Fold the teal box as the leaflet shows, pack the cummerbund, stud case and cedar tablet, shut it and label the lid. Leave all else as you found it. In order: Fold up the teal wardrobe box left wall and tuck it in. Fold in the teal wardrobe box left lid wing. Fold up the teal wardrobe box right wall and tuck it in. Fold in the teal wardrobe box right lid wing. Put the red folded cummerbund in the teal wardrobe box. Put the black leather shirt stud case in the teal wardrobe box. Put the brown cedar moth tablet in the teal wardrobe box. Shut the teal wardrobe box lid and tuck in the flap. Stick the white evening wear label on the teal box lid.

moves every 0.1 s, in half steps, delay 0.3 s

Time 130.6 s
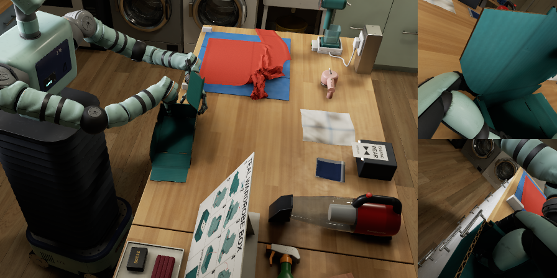C542 R470765577498600492518508598004t513533602i518548603m504551603e415714509 L490754573455528416414463534068t512501604i518421606m504420605e429744660

hold
R497498498507498498500 L495498503500490503500
R497498498512498497500 L493500512499480504500
R497498498515500497500t502525487m500493497 L492498514499478504500
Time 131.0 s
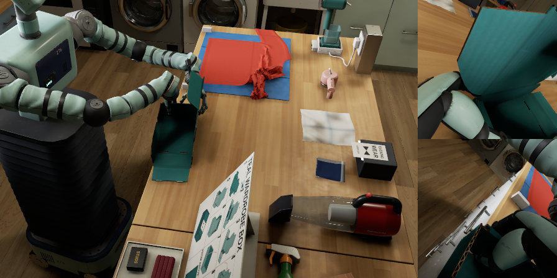C542 R469765578496599487518514597004t513532603i519548604m504550603e416713511 L490754573455528416414463534068t512501604i518421606m504420605e429744660

R497498498517502498500 L493498512500480503500
R497498495521500496500 L494502508502488494500
R497498495528500494500 L494504501501496486500
R497500495531500494500 L494502498501500483500m499503500
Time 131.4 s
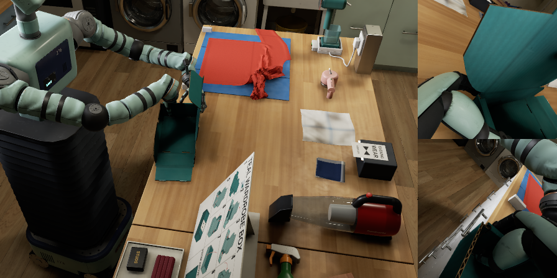C542 R469765578498600496518504598004t513533603i519548604m504551604e414717507 L490754575466527410411460522069t512501604i518421606m504418605e424745665

R497500495532500495500t504523488m500491496 L494502498502502481500
R497500495529500495500 L493502499501502480500
R498500496525500494500 L493504499499500482500
R498498499515502497500t504522489i498484493m501489495 L496504499500500490500m500502500
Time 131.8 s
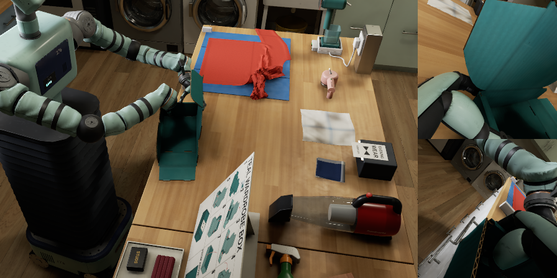C542 R469765578502598517517483597004t512534603i519549604m504552604e410726501 L489755576472531409407470518069t514501604i518421606m504419605e421748665

R498498499 L496502499501500496500t493500500
R498498499503500500500 Lt491500500m500502500
Lt489500500
Lt488500500
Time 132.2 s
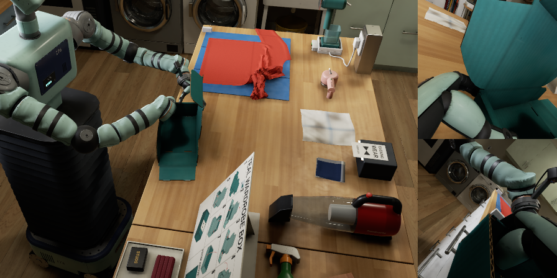C542 R469765578505595531518469593004t513534603i521548604m504552605e407731499 L489756576475534409404479519069t519501605i518420606m503420605e419749665

Rt502520491i494487495m499491496 Lt487499499
Rt502514494i494491496m499493496 Lt486499499
Rt502510497i495493498m499494497 L497502498t485499499
Rt502507498i497495498m500495497 Lt484499499
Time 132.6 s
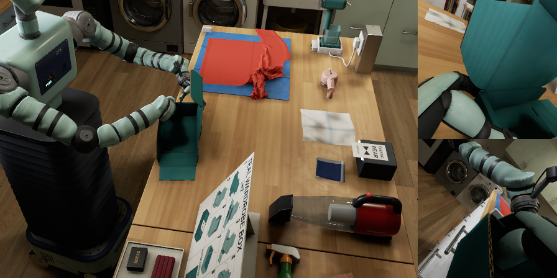C542 R469765578505595531518469593004t513533603i523548604m505552605e407731499 L489756576475534409404479518069t519502605i518420606m503420605e419749665

Rt502506499i498496499m500496498 Lt484499498
Rt502505499i499497499 Lt483499498
Rt502504499i500498499m500497498
Rt502503499i500498499 Lt482499498m501501500
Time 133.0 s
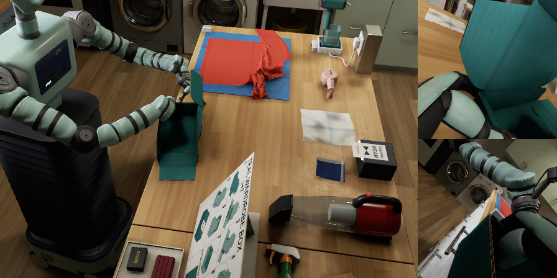C542 R469765578505595531517468593006t512532603i518549605m504552605e407731499 L489756576475534409404479518069t517501605i518420606m503420605e419749665

Ri500498500m500497499
Rt502502500m500497499 Lt481499497
Ri500498500m500498499 Lm500499500
Rt502504499i499496498m500497498 L497500500t481499497
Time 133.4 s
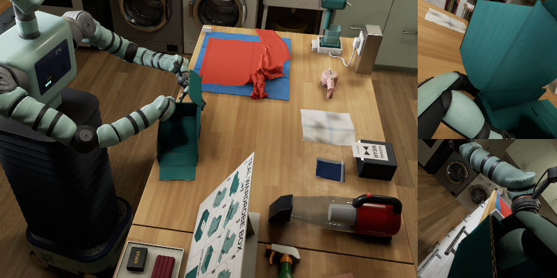C542 R469765578505595531517468593007t513532604i518550605m504553605e407731499 L489756576475534409404479518068t516501605i518421606m503421605e419749665

Rt502509497i499493497m500496498 L500484500t481499497
Rm500495498 L504468501e511492499
R498496499t502509497 L509462502e515490497
L509464502t493500499
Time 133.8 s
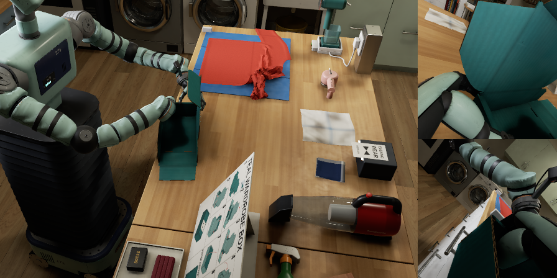C542 R469765578505595532517468593007t513531604i518550605m504553605e407731499 L489755576475534409404478518068t512500604i518421606m504420605e420748665

R493496499503502500500 L503472505t506501502
R490496500503508500500e497500490 L498482509t513501503
R488498503502514501500 Lt513501502
R485498503500518500500 L497494500t509500501
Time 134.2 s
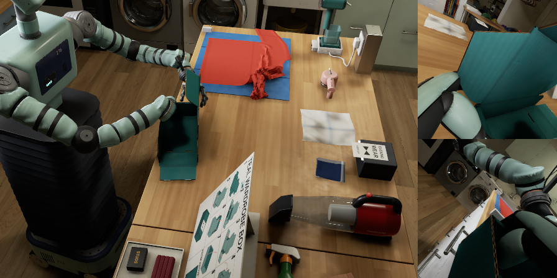C542 R470765578505595532517468593006t512532604i517549604m503552604e407731498 L491748577475534409404479518067t497500602i518421606m504420605e423746666

R486498502500520500500
R487498500503518500500
R490496500503514500500i500496499m500494497
R492496501500508500500
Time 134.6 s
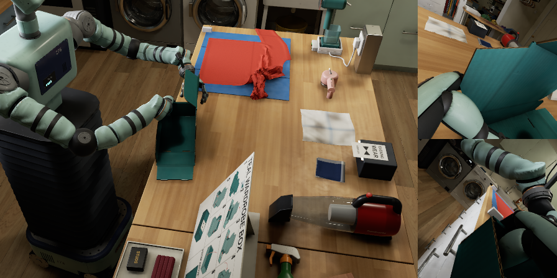C542 R467765578509595530528468591007t512532604i517549604m504553605e405731494 L491747578475534409404480519068t511501605i518421606m504420605e422745666

R494496501500504500500
hold
R497498498
hold
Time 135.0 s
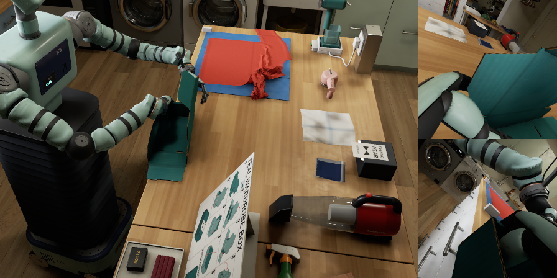C542 R466765579511595530536468588007t512532604i517549604m503553605e404731492 L491747578475534409404480519068t512501605i518421606m504420605e423745666

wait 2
R496496499501504498500
R496496499501510498500
R496498499500512500500
R496498499500508500500t503507498i500497499m500495498
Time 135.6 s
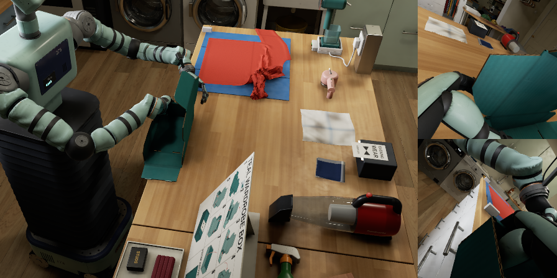C542 R466765578512595530536468588007t512532604i517549604m503553605e404731491 L491747578475534409404480519068t512501605i518421606m504420605e423745666

R497496500496496502500t501502499i500499499m500498499
R498494503489484504500t500499500i500501500m500501500
R499494504486478504500t500499500i500501500
R499494504485478506500 L498498506
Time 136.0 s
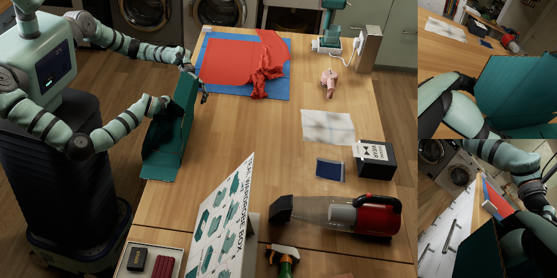C542 R466765578513595528541469586007t512531604i518549605m503553605e405730491 L491747578475534409404480519068t512501605i518421606m504420605e423745666

R496488505478484508500t500499500i500501500m500501500 L502496542
R495478503470490509500t500496500i500504500m500505500 L506494576500502500500t500501500i500499500
R493454505472492506500t500487500i500510500m500511500 L505492565506514499500t500496500i500502500m500502500
R492434501481496505500t501494500i500503500m500503500 L501494537511526499500t500499500i500501500m500501500
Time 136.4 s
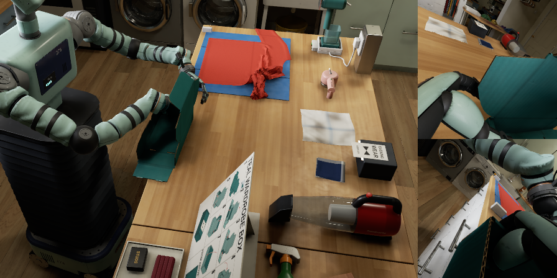C542 R466765579505598518529481594010t512530604i518551605m503554605e410723497 L492747580475534409404480519068t512501605i518421606m504420605e421744669

R490432490486510504500t501492501i500506501m500505501 L498494516512532497500t500497500i500502500m500501500
R489440479489526504500 L497492508514532496500m500503500
R488456473489532504500t500491500i500510500m500509500e506444477 L498488503517528491500t500493500i500507500m500508500
R490474471489534504500t500487500i500513500m500513500 L503484502517520485500t500489500i500511500m500512500
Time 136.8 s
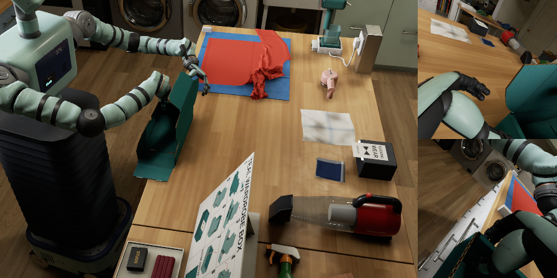C542 R464754579499600500526500597025t512521604i518557605m503561605e415710499 L492747592464539415407479530066t513499605i518422606m504421605e424739672

R492488468491534505500t500486500i500514500m500513500 L518474499515508478500t500500499i500499500m499500500
R493494464491534505500i500509500m500507500 L532464495513496474500t500496500i500502500m500501500
R494496457492534504500 L522472495509494482500t500499500i500502500m500503500
R493496451493534505500 Lt500496500i500503500
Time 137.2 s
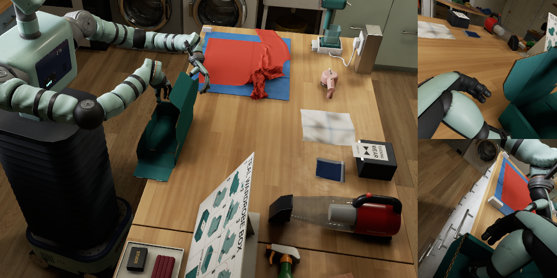C542 R463747573495600492549509587048t512510605i518569605m503572606e415699493 L493745594453552428412482544049t513492605i518430606m504430605e430733670

R492496453495534506500 Lt500496500i500504500m500504500
R492496455495534506500 Lt500498500i500502500m500501500
R494498457495534506500 Lt500492499i500505499m500503499
R494498462495534506500 Lt500501500i500500499m500501500
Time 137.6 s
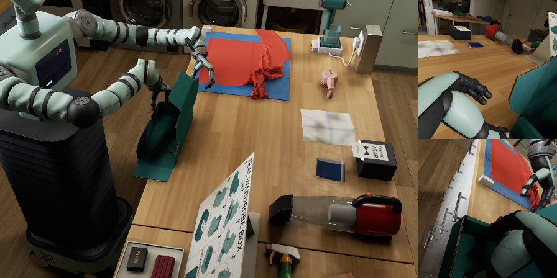C542 R462746563489599489569516570060t512503605i518576605m503576605e413694487 L498741593461560430410489542047t513490605i518430606m504432605e432731670

R495498471495534506500 Lt500501500i500501500
R496496479497534508500 L498496499t500502500
R500498484497534508500
R503502490497534508500
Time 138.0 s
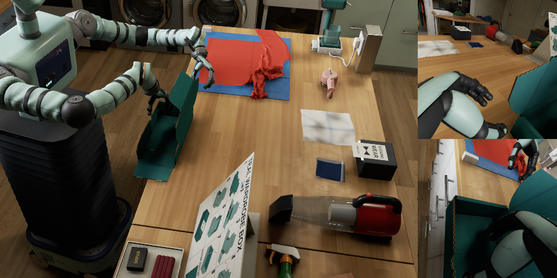C542 R460747555481598490584522549060t512503605i518576605m503576605e412689483 L498741593461560430410490541040t513487604i518433605m504434605e432732670

R507506495495534509500
R509510495495534509500
R513516493498534509500
R516526492500532510500
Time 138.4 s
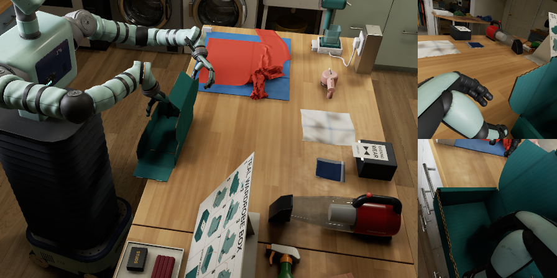C542 R461747552473596493593528524060t512503605i518576605m503576605e413686487 L498741593461560430410489541041t513487604i518434605m504434605e432731670

R519548489500526510500
R516568487500518510500
R509564492499510507500
R501548496500502503500
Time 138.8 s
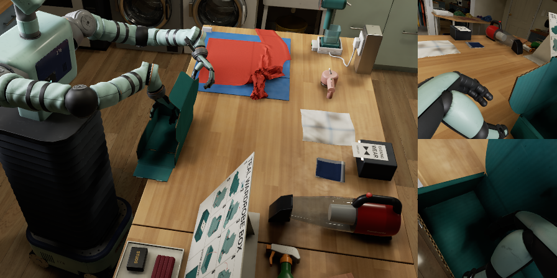C542 R465753551464593500593536500060t512503605i518576605m503576605e415689492 L498741593461560430410490541041t513487604i518434605m504434605e432731670

R497524498
Ri500503500
Ri500504500
Ri500504500m500503500
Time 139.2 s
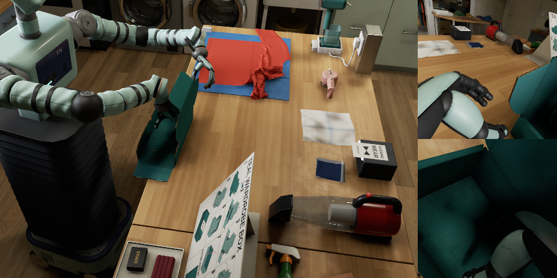C542 R467764549460592503592540494058t512503605i518573605m503574605e416695494 L498741593461560430410490541041t513487604i518434605m504434605e432731670

Ri500505501
Ri500507501m500505501
hold
Ri501509500m501505501 L501498498
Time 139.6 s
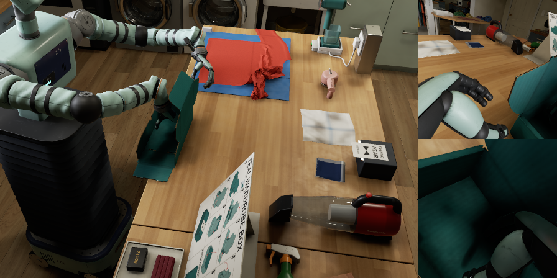C542 R467764549462592503592538494057t512503605i518572605m503573605e416695494 L498741593461560430410490541041t513487604i518434605m504434605e432732669

R491516498i501509499 L501498498
Ri501510499
Rm500505500
Ri501511499
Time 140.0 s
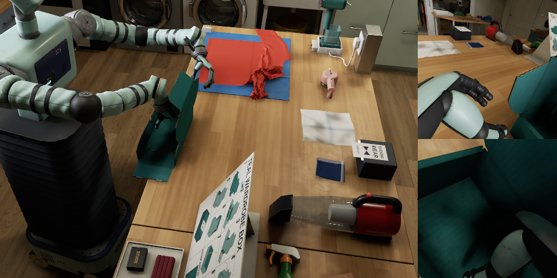C542 R467764549462593503592538494058t512503605i518572606m503575605e416695494 L498741593461560430410490541041t513487604i518434605m504434605e432732669

Ri501511498 L504494498498500496500
Ri501512498m500505500 L511486496497500488500
L523482487497498485500
Ri501513499m500505501 L538482471496494489500
Rm500505501 L529488460498494493500
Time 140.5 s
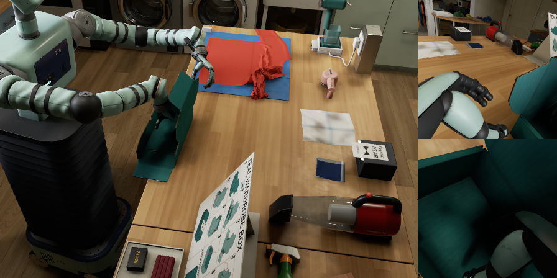C542 R467764549462593503592538494059t512503605i518573605m504575605e416695494 L498740593463560430409492542041t513487604i518434605m504434605e432732669

Ri501513499 L498494450e509512476
Ri501514498 L468498457
Rm500506501 L448500479
Ri501515498 L442502487
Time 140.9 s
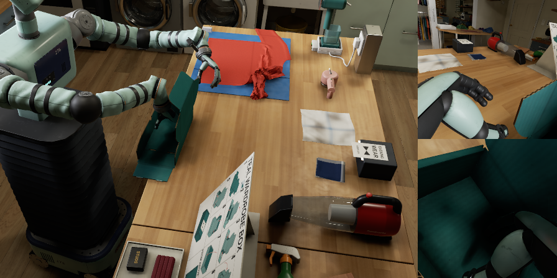C542 R467764549462592503592538494059t512503605i518573605m504575605e416695494 L504737586469562427408500539041t513487604i518434605m504434605e436733663

Ri501515498 L444504481
Ri501515498 L452502470t500498500i500501500m500501500
Ri501516498 L466500463t501491499i500506499m500503499
Rm500505502 L481500457t500495500i500501500m500505500
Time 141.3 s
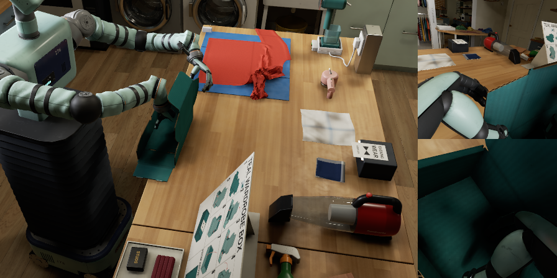C542 R467764549462592503592538494060t512503605i518574605m503576605e416695494 L493738581470562427408501538042t512488604i518434605m504434605e431736667

L489498453t500495500i500503500m500502500
Ri501517497 L493502451t501488498i500509499m500505499
Rm501505501 L494508449t502478494i500517496m500508498
L496508456t500500501i500502500m500504500
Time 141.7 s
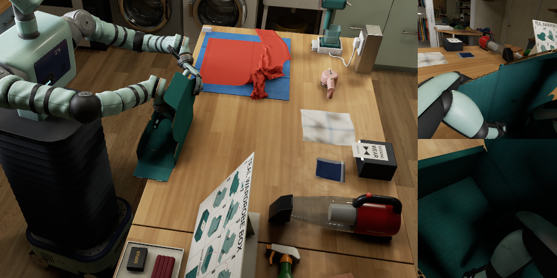C542 R467764550462593502592538494060t512503605i517574606m503576605e416695494 L487737574471561427407501538033t513482604i518436605m504437605e432737665

Ri505514497 L497508465t499505502i500496501m500503501
Ri506513497m501504500 L500508474t499506503m500503501
Ri506511497 L501506483m500504501e501508486
Rm501503500 L502506488t500497500m500505500
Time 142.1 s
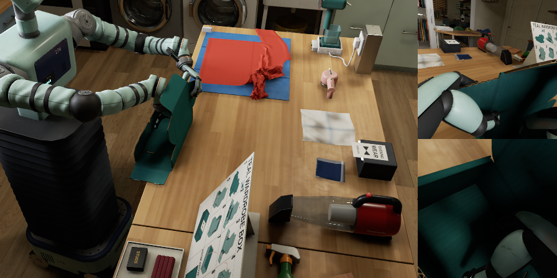C542 R467763549463593502593537494062t512503605i514578605m503577606e416695493 L487737568471561427407501538015t514471603i518444604m504443604e434737661

Ri505507499 L503506492t500497499i500502499m500501499
Ri505506500m501502500 L502504494t501489496i500509498m500503498
Ri504504500 Lt502480492i499515496m500506497
Ri504503500 Lt503476489i499517495m500508497
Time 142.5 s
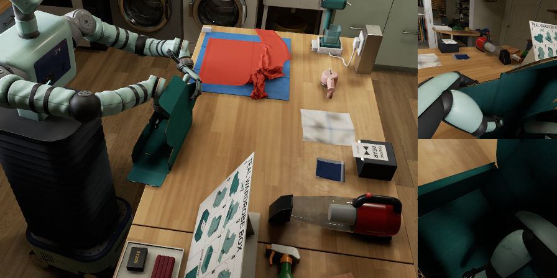C542 R467763549463593503593537494064t512503605i517582604m504577606e415695494 L487737567470561427408501538018t513474604i518440605m504447606e434738660

Ri503503500m500501500 Lt502483492i499511496m500507497
Ri502502500 Lt502485493i500511496m500509497
Ri502501501
Ri501500501m499501500 Lt502486493m501510496
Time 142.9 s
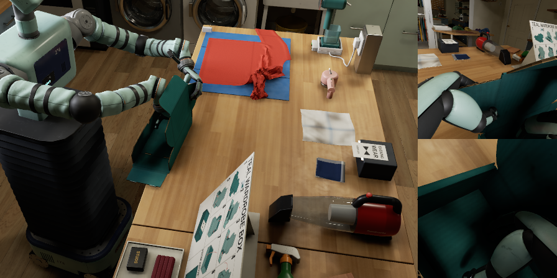C542 R467763549463593503593537494064t512503605i519581604m504577606e416695493 L488737566470562427408501538000t514461600i517451603m503448604e435738660

Ri501500501 L507502495502504501500t501493497i500505498m500505498
Ri501499501m499500500 L521496496502510501500t500500499i499500500m500500499
L525494504502510501500i499500500m500499500
Ri501498501m500499500 L518496516500506500500t500501500i499499500m500498500
Ri500498500m500498500 L514496531t500499499i500501499m500499500
